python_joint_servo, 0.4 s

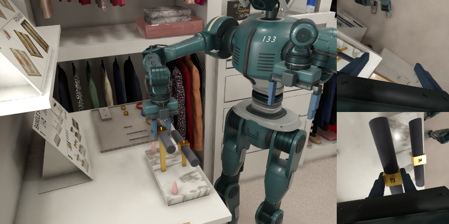R joints 80 19 -79 80 79 -97 -9, 515 -67 190, 1 -1 -100, -93 37 -1, 36. L joints 116 71 -90 131 -67 103 -118, 308 267 336, 0 0 -100, 0 100 0, 110. Torso joints 510. Base. Camera 1034 617 710, -56 -69 -46, -77 64 -4
right.servo_j([1.400, 0.335, -1.371, 1.400, 1.376, -1.689, -0.158])
right.gripper.move(0.036)
left.servo_j([2.032, 1.239, -1.568, 2.281, -1.164, 1.799, -2.051])
left.gripper.move(0.110)
torso.move(0.510)
base.move(0.000, 0.000, 0.000)

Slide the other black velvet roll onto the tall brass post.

right.servo_j([1.399, 0.330, -1.374, 1.392, 1.377, -1.692, -0.160])
right.gripper.move(0.047)
